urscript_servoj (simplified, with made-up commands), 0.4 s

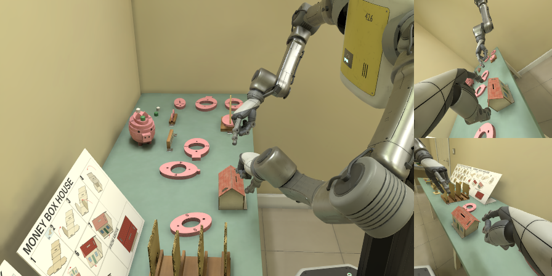R joints -8 76 -52 125 2 -11 73, 355 -272 900, -8 42 -90, 93 36 9, 0, tips 27 86 102, 31 119 131, 5 44 71, -10 41 64. L joints 45 54 -96 119 -7 -12 41, 420 28 918, 21 -30 -93, -3 95 -31, 35, tips 15 -31 133, 31 -120 130, 6 -43 69, -11 -40 63. Torso joints 871. Base. Camera 632 1018 1606, -9 -88 -47, -99 11 -2
right: servoj([-0.1328, 1.3217, -0.9113, 2.1787, 0.0270, -0.1839, 1.2799])
right: rq_move(255)
right: set_thumb([0.027, 0.086, 0.102])
right: set_index([0.031, 0.119, 0.131])
right: set_middle([0.005, 0.044, 0.071])
right: set_ring([-0.010, 0.041, 0.064])
left: servoj([0.7788, 0.9338, -1.6716, 2.0708, -0.1157, -0.2176, 0.7110])
left: rq_move(170)
left: set_thumb([0.015, -0.031, 0.133])
left: set_index([0.031, -0.120, 0.130])
left: set_middle([0.006, -0.043, 0.069])
left: set_ring([-0.011, -0.040, 0.063])
set_torso([0.871])
set_base([0.000, 0.000, 0.0000])

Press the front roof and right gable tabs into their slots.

halt
